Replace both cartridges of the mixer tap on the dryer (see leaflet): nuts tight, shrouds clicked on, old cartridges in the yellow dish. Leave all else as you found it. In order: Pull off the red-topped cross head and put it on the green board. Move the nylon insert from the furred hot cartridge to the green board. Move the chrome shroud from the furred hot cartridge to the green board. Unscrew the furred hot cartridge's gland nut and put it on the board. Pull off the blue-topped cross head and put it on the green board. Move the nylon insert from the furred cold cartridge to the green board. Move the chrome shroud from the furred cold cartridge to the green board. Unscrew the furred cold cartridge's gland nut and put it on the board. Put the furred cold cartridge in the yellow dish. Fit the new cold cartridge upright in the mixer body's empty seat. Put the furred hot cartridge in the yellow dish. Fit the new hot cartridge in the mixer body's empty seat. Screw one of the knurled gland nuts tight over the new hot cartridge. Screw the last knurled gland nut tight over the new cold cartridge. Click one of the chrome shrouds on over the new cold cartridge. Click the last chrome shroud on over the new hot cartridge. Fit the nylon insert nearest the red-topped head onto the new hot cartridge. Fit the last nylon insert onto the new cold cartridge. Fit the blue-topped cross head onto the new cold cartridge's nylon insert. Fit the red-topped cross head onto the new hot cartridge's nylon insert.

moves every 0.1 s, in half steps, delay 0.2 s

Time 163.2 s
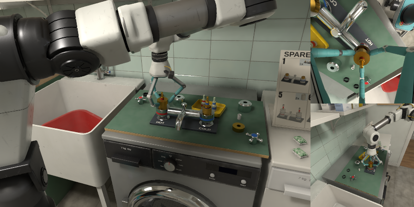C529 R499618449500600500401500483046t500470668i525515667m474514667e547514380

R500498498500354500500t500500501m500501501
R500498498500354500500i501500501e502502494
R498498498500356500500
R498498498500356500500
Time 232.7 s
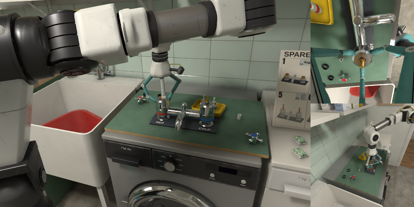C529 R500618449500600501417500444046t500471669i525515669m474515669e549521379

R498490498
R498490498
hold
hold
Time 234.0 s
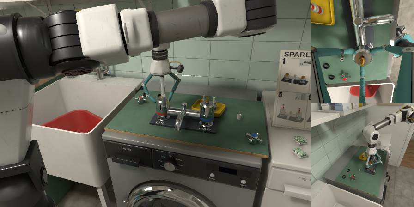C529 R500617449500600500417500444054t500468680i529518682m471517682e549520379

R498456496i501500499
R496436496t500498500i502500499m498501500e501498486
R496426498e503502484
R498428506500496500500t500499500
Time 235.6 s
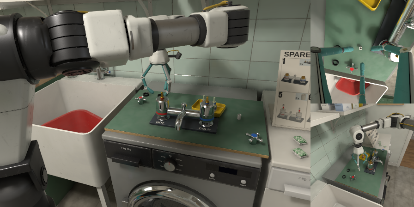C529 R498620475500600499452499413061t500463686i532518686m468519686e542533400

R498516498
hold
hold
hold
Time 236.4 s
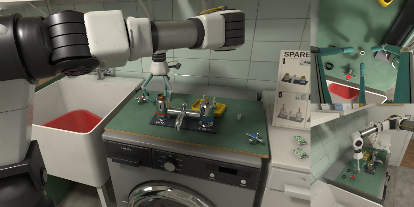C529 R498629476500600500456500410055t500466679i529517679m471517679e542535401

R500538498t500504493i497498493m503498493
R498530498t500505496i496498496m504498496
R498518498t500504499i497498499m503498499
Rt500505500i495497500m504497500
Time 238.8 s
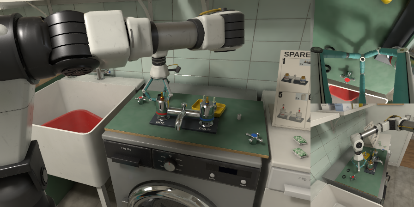C529 R498626475500600500456500410010t500490667i510506667m490506667e543534399

R503394420500502500500
R502406408e523452419
R504430404e519458417
R501456414
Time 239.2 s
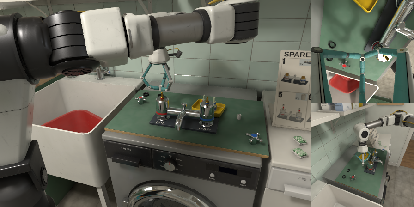C529 R499607462500600501455501410010t500490667i510506667m490506667e547525387

R500486436
R501506458
R499510480
hold
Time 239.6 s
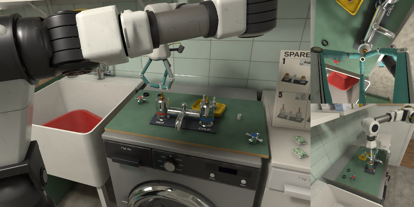C529 R499603450500600501455501411010t500490667i510506667m490506667e549520377

hold
hold
R500510498
R500522498
R500532498
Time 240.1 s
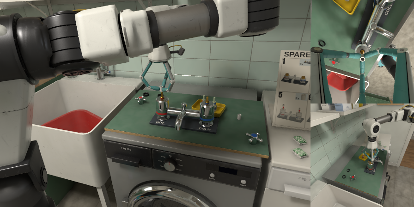C529 R499604449500600500455500411010t500490667i510506667m490506667e549519376

R498532498
R498522498t500503498m503497499
hold
hold
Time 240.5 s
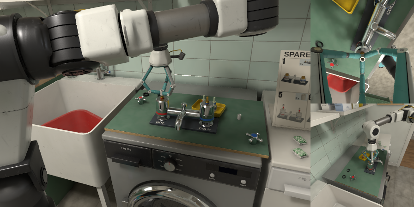C529 R500610449500600500455500411010t500490667i510506667m490506667e549520377

hold
Rt500501499i498499499m502499499
R498496498t500501500i499500500m501500500
Rt500499500i501500500m499501500
Rt500498500i502501500m498501500
R498496498t500497500i502501500m498501500
R498492496t500497500i503502500m497501500
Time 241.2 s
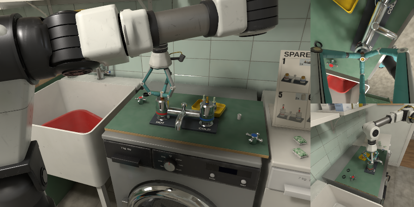C529 R500610449500600500455500411013t500488666i511507667m488507667e549520377

R498478496t500491500i507504500m493504500
R504464496t500488500i510506500m490506500
R524458495t500490501
R548462495
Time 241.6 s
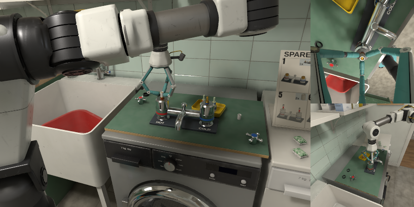C529 R500607449500600500455500411029t500479667i518511667m481510667e549519376

R579472491e503478446
R603482488t500499500e502480442
R617494487e499480444
R623502488500502500500e499482450
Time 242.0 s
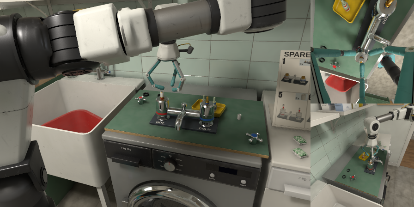C529 R512602448500600500455500411040t500474667i523513667m477513667e549516368

R625510488e498486460
R625516488e498490470
R623524488e499498478
R621530487e501504488
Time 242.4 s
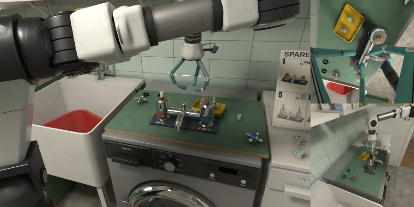C529 R535604446499600500455499411040t500474667i523513667m477513667e549513360

R619536489500502498500e502510498
R617542489e502510506
R611552489e503518516
R605560490e503522520
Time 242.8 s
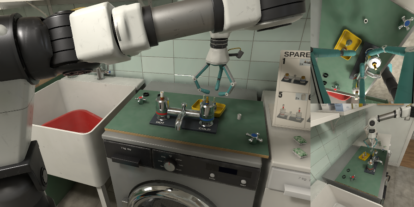C529 R557611445499600499454499411040t500474667i523513667m477513667e549514359

R591570492e504530532
R575576493
R548572495502502498500
R524560495
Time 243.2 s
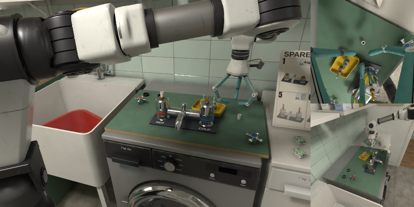C529 R574623443499600499454499411040t500474667i523513667m477513667e550518363

R508534496
R500514498
hold
R496498498500500498500
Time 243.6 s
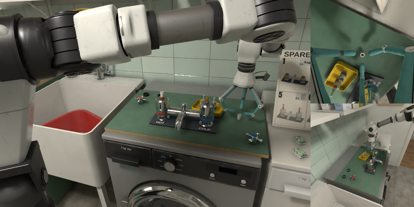C529 R578631443500600500453500412040t500474667i523513667m477513667e550520366

hold
hold
R496510498t500503500i498499500m502499500
R494522498t500505500i496498500m504498500
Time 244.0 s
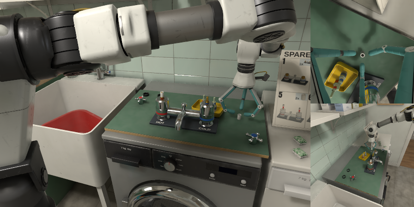C529 R578632443500600500453500412040t500474667i523513667m477513667e550520366

R494530498t500505500m504498500
R496526500t500505500i496498500m504498500
Rt500505500i496497500m504498500
Rt500505500i496497500m504498500
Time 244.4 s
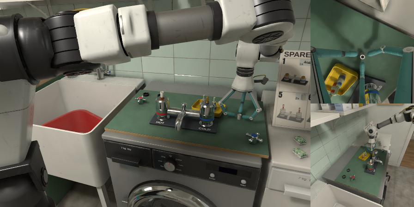C529 R577636443500600500453500412030t500479667i519511667m481511667e550521367

Rt500505500i496497500m504498500
Rt500505500i496498500m504498500
R498498498t500505500i496498500m504498500
Rt500505500i496498500m504498500
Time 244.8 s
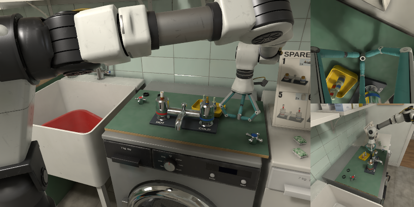C529 R577637443500600500453500412018t500486667i514508667m486508667e550521368

Rt500505500i496498500m504497500
Rt500500501i500500501m500500501
Rt500501498i498499498m502498498
Rt500503497i495497497m505497497
hold
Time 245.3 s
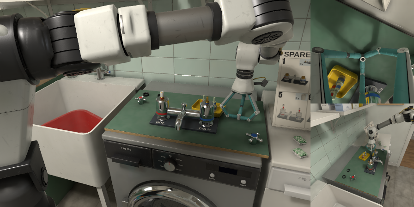C529 R577637443500600500453500412012t500490668i511506668m488507668e550521368

R496498500
hold
hold
hold
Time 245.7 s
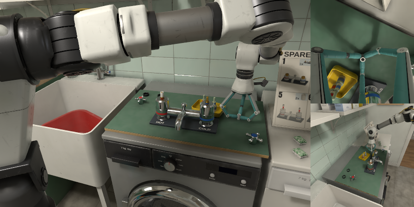C529 R577637443500600500453500412010t500491667i510505667m489506667e550521368

R496480498
R494458498
R484430495e499488476
R475412490e500486468
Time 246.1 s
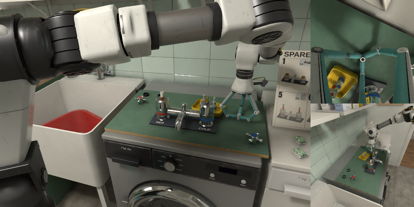C529 R577636443500600500453500412010t500491666i510505667m489506667e550520367

R455400487500498500500
R439398484
R421404479
R409414476498498502500
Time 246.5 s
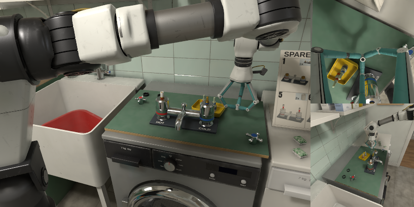C529 R572621442501600501454501411010t500491666i510505667m489506667e549515358

R399426474e492476461
R397440474e494484468
R405458476
R417474479
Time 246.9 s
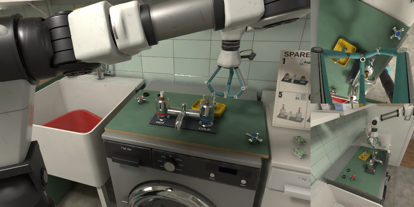C529 R556606438501600500455501411010t500491666i510505667m489506667e548509350

R441494484
R463508490
hold
hold
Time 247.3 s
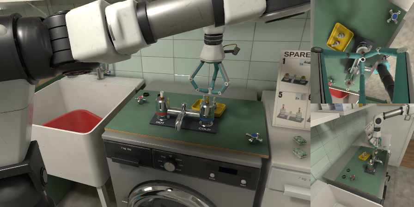C529 R543603434501600500455500411010t500491666i510505667m489506667e547507347

R496500500
hold
hold
R500510500
R504522500
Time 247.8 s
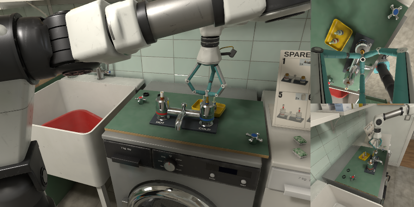C529 R541604434500600500455500411010t500491666i510505667m489506667e547507348

R504532500500498500500t500503499i495499498m505498497
R502532500
R498522498
hold
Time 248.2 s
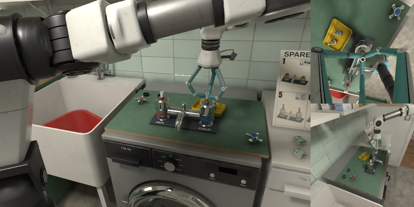C529 R542608434500600500455500411010t500491667i510506667m489506667e548508349

hold
hold
R498498500t500501500i498499499m503499499
Rt500501500i500500501m500500501
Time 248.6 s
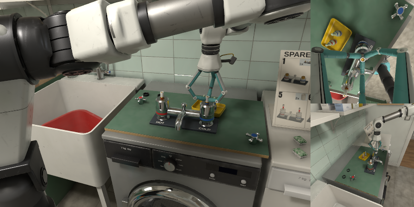C529 R542610434500600500455500410011t500490667i511506667m488507667e548508350

Rt500499500i501500500m499500500
Rt500498500i501501500m499501500
R496496498t500497500i502501500m498501500
R498492498t500497500i503502500m498502500
R500478498t500490500i507504500m493504500e500506494
R504466494t500486500i511507500m488507500
R517462483500496500500t500486500i511506500m489506500
R536468466500492500500
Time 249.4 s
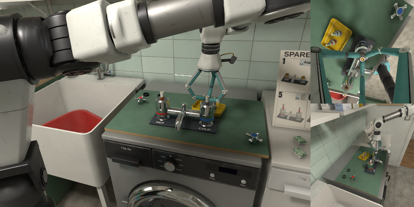C529 R543608434500600500455500410024t500482667i516509667m483510667e547508348

R561482448500486500500t500496500
R580498431500480500500
R591516423500476500500e488506441
R593532422500472500500e491520449
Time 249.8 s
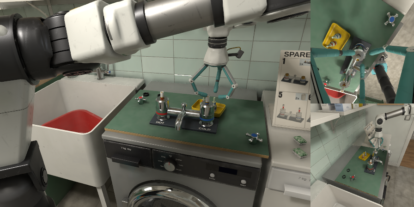C529 R550604428500600500461500408046t500471667i525514667m474515667e545506340

R589548425500470498500e494528460
R583560429500470498500
R570574440500474498500
R555582451500480500500
